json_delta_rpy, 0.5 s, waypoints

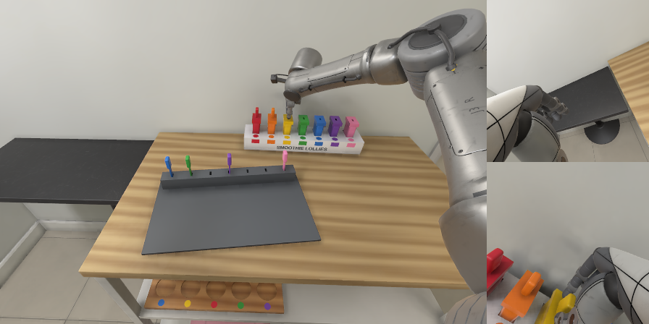R 837 -437 939, 1 1 -100, 91 -42 0, 11, tips 15 31 134, 18 68 136, 7 49 68, -11 46 60. L 562 353 1127, 0 0 -100, -100 0 0, 104, tips 9 10 133, 25 -112 135, 7 -113 135, -11 -113 131. Base. Head -18 39. Camera 137 -27 1349, 73 -24 -63, -31 -95 0

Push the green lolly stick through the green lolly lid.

{"right": {"position": {"x": -2.2, "y": 6.3, "z": 29.5}, "rotation": {"roll": 0.0, "pitch": 0.0, "yaw": 0.5}, "grip": 0.32, "thumb": {"thumb_x": -2.2, "thumb_y": -15.0, "thumb_z": 0.2}, "index": {"index_x": -1.2, "index_y": 17.3, "index_z": 0.1}, "middle": {"middle_x": 0.0, "middle_y": -1.0, "middle_z": 10.8}, "ring": {"ring_x": 0.1, "ring_y": -2.6, "ring_z": 10.3}}, "left": {"position": {"x": -0.2, "y": 0.1, "z": 0.1}, "rotation": {"roll": 0.0, "pitch": -0.1, "yaw": 0.0}}, "base": {"forward": 0.0, "left": -0.1, "turn_left": 0.0}, "head": {"pan": 0.2, "tilt": 0.1}}
